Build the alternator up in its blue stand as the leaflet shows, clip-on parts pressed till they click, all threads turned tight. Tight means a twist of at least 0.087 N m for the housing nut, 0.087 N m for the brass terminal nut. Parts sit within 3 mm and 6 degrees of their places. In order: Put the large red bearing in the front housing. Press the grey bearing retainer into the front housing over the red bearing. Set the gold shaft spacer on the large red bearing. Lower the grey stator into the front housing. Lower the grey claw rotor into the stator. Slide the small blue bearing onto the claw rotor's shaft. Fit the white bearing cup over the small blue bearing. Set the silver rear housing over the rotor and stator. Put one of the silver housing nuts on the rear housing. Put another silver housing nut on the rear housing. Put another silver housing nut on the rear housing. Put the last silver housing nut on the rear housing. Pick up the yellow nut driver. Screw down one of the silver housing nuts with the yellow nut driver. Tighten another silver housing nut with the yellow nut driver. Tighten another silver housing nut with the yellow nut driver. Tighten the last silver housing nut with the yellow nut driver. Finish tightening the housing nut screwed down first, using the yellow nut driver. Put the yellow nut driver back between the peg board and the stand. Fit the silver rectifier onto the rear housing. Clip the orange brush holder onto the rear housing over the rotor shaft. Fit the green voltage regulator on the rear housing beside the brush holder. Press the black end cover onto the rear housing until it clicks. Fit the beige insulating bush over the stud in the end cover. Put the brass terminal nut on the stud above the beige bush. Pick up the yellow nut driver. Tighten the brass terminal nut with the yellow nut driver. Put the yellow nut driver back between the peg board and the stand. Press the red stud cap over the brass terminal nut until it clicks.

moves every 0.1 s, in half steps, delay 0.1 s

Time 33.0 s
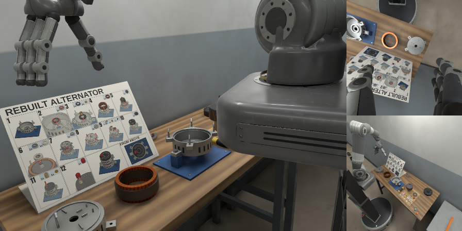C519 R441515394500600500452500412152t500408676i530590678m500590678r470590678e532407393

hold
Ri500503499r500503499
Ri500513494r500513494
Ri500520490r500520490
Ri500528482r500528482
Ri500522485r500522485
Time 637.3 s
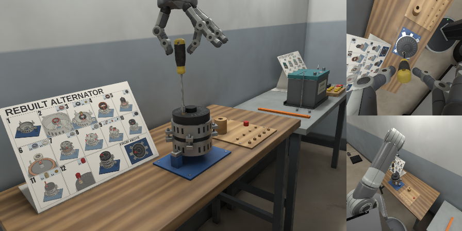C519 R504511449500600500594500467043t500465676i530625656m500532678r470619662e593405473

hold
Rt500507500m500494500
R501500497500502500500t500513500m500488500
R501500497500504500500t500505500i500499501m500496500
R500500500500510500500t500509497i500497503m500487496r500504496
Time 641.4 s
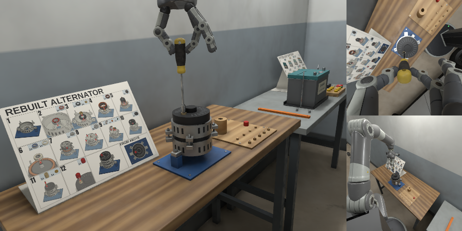C519 R504511449500600500598499480025t500475675i530595676m500523677r470595676e588394428

R502500499501528502500e498502482
R501500502501552502500e495506459
R500500500500538500500
hold
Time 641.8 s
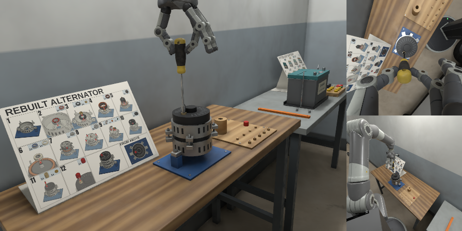C519 R504511449500600500592500461025t500475675i530595676m500523677r470595676e587395424

hold
hold
R499498498
hold
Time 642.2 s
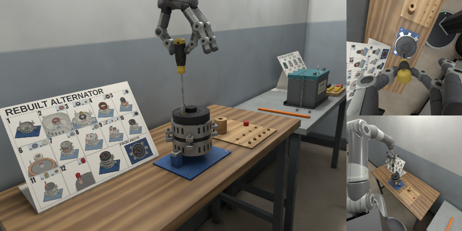C519 R504511449500600500590500456025t500475675i530595676m500523677r470595676e587395423

Rt500516494m500474490
R501498502500498500500t500501500m500499500e498500488
R500500500500496500500t500499500m500501500e499502484
R499500498501496502500t500498500m500502500e500502487
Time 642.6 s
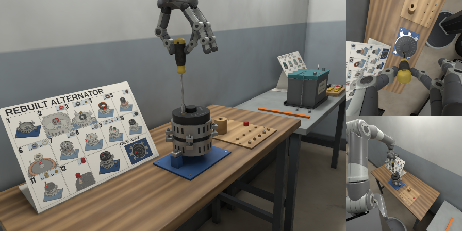C519 R504511449500600500590499457026t500474675i530595676m500524677r470595676e587395422

R502500499500480500500t500497500m500502500
R503498501500452500500t500494500i500508496m500505500r500508496
R501500502500428500500t500494500i500517491m500506500r500517491
R500500500500408500500i500523486r500520488
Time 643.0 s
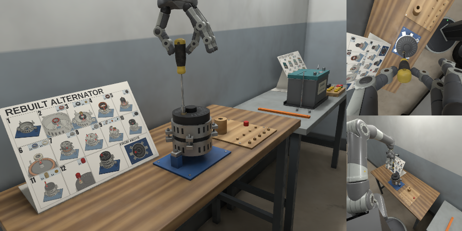C519 R504511449500600500598500482036t500469676i530598675m500528678r470599675e587395423

R500500500500396500500i500519486r500516489
R500500500500394500500i500511492r500514490
R500500500500394500500i500508493r500510492
R500500500498394501500i500505496e506494538
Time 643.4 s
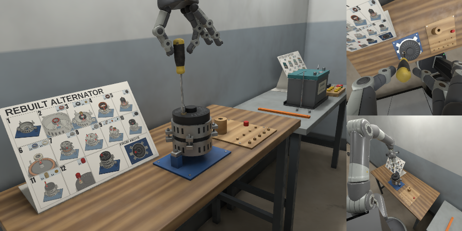C519 R504511448500600500587500550043t500466676i530619661m500532678r470617663e588394428

R500500500498394501500i500502498r500503497
R501498502500396500500i500504496
R500498500500396500500i500503497
R499500498500394500500i500504497
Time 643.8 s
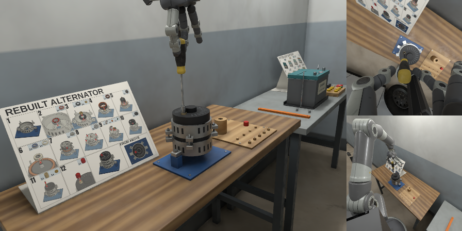C519 R504511449500600500512500599043t500466676i530622659m500532678r470624657e589393437

R500500500500394500500i500504496e505502536
R501500502497394499500i500503497
R501500502497396499500i500501499
R500500500500396500500
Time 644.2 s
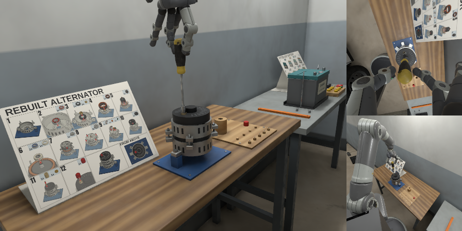C519 R504511449500600500442500582043t500466676i530625657m500532678r470624657e590394442

R501500497500396500500
R502500499500398500500
R501500502500400500500
R500500500500400500500
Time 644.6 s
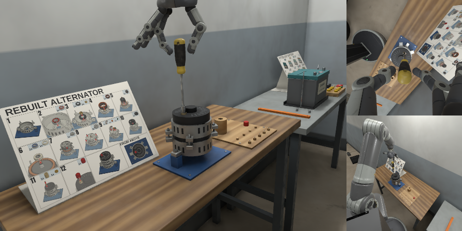C519 R504511448500600500401500514043t500466676i530625657m500532678r470624657e591394448

R500500500500400500500e502510533
R500500500500400500500
R501500502499400498500
R500500500499400498500
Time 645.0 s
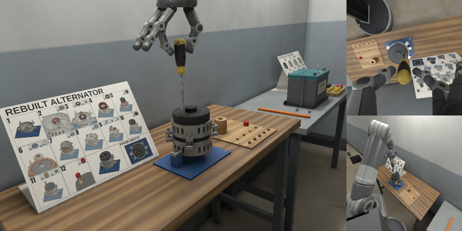C519 R504511449499600500420500440043t500466676i530625657m500532678r470624657e592396455

R499500498500400500500
R499500498500400500500
R500500500500400500500
R500500500500400500500e502514531
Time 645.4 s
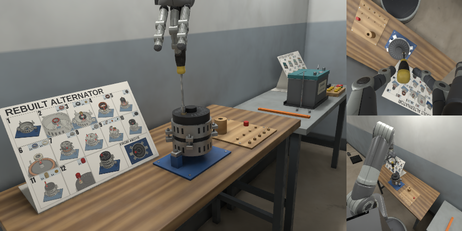C519 R504511448500600500497500400043t500466676i530625657m500532678r470624657e592398461

R500500500500400500500
R501500502500400500500e502518533
R500500500500400500500e503532554
R500500500500410500500e502534552
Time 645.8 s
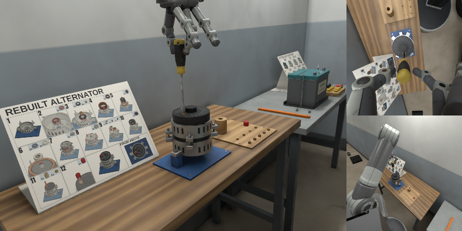C519 R504511449500600500561500421043t500466676i530625657m500532678r470624657e592401467

R499500503500426500500
R499500498500456500500
R501500496500486500500
hold
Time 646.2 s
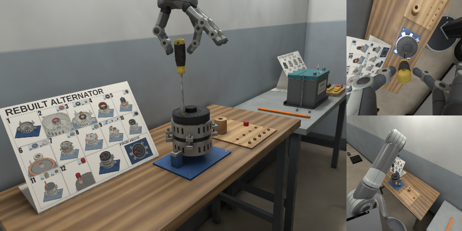C519 R504511449500600500594500465043t500466676i530625657m500532678r470624657e593406474

hold
hold
R500500500
Rt500506500m500494500
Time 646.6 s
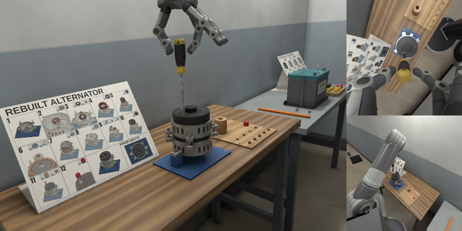C519 R504511448500600500594500466043t500466676i530625657m500532678r470624657e593406474

R501500502500502500500t500511500m500489500
R501500502500504500500t500511500m500489500
R500500500500504500500t500505499i500498501m500492498r500499501
R500500500500516500500t500515494i500494505m500476490r500496504
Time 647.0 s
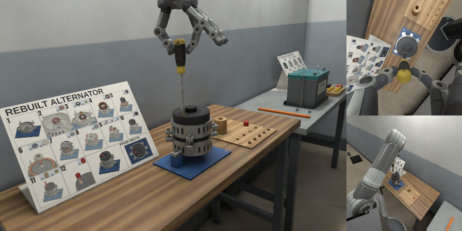C519 R504511449500600500594500465029t500473676i530625657m500525678r470624657e593406474

R500500500500540500500t500526488i500493506m500459479r500493506
R500500500500564500500t500531485i500492506m500454474r500492506
R500498500500582500500t500532485i500492506m500454474r500492506e498492488
R499498498500592500500i500492506m500454474r500492506
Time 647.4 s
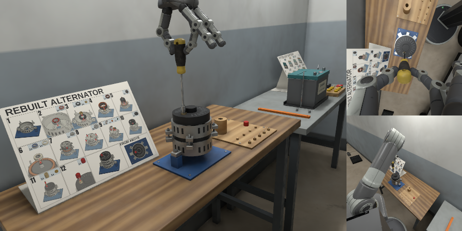C519 R504512449500600500579500439025t500475675i530618662m500523677r470618662e593405472

R500498500500596500500t500531486i500492505r500492505
R500498500500598500500i500492505r500492505
R500498500500598500500i500492505r500492505e501488483
R500498500500596500500i500492505r500492505
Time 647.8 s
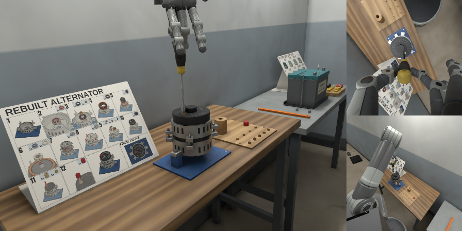C519 R504512449500600500516500401025t500475675i530608669m500523677r470609669e592402468

R502498499500598500500i500492505r500492505
R502498499500600500500i500492504r500491504
R502498499500602500500e500490479
R500498500500602500500
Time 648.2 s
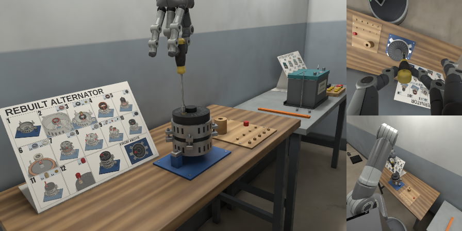C519 R504512449500600500443500418025t500475675i530599674m500523677r470599674e592399463

R501498502500602500500i500497501r500498501
R500498500502602499500
R501498497502602499500e497492478
R502498499500602500500
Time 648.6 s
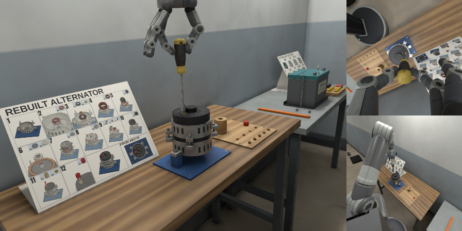C519 R504512449500600500400500494025t500475675i530594676m500523677r470595676e591397456

R501498502500600500500
R500498500500600500500
R501498497500602500500
R502498499500602500500
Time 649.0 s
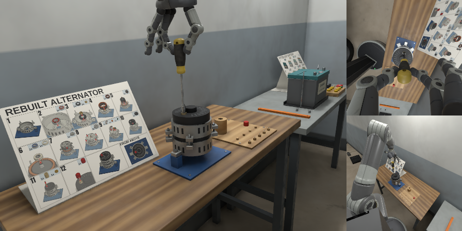C519 R504511449500600500426500567025t500475675i530594676m500523677r470594676e591395450

R500498500500602500500e499494477
R500498500500602500500
R500498500500602500500
R501498497500600500500
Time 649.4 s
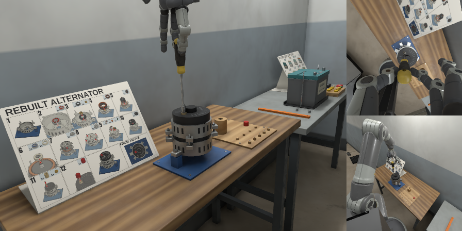C519 R504511449500600500487500599025t500475675i530594676m500523677r470594676e590394445

R502498499500600500500
R500498500500602500500e497498478
R500498500500602500500
R500498500500602500500
